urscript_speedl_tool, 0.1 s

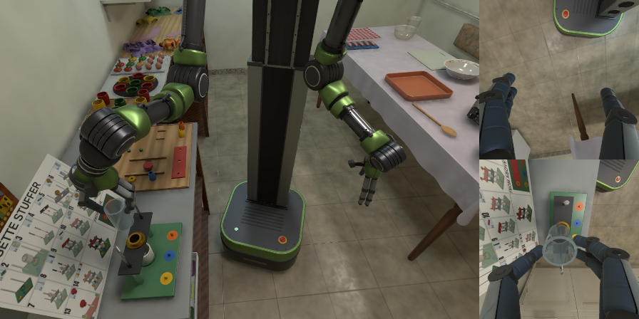R -318 533 377, 1 100 1, 98 -1 19, 42, tips 0 -30 145, 12 29 147, -12 29 147. L 457 785 638, 0 100 0, 26 0 97, 126, tips 0 75 145, 12 -74 147, -12 -74 147. Base. Camera 809, -1 70 71, 100 2 0

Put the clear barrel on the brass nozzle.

speedl(in_tool([-0.005, 0.010, 0.092, 0.00, 0.00, 0.00]), a=5) # right
rq_move(199) # right
set_thumb([0.000, 0.000, 0.000]) # right
set_index([0.000, 0.000, 0.000]) # right
set_middle([0.000, 0.000, 0.000]) # right
speedl(in_tool([0.000, 0.000, 0.000, 0.00, 0.00, 0.00]), a=5) # left
rq_move(0) # left
set_thumb([0.000, 0.000, 0.000]) # left
set_index([0.000, 0.000, 0.000]) # left
set_middle([0.000, 0.000, 0.000]) # left
set_base([0.000, 0.000, 0.00])
